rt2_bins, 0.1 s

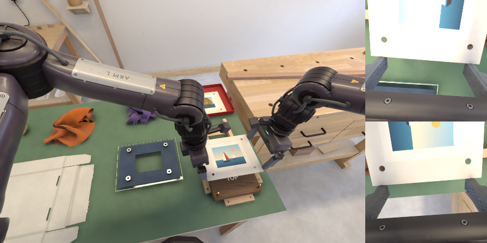R 445 -246 79, -4 16 -99, 98 20 0, 110. L 403 -44 79, 3 -16 -99, -98 -20 0, 110. Base. Head 2 50. Camera 133 0 602, 64 2 -77, 4 -100 0

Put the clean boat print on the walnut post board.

0 128 128 128 128 128 128 0 128 128 128 128 128 128 0 125 128 128 128 128
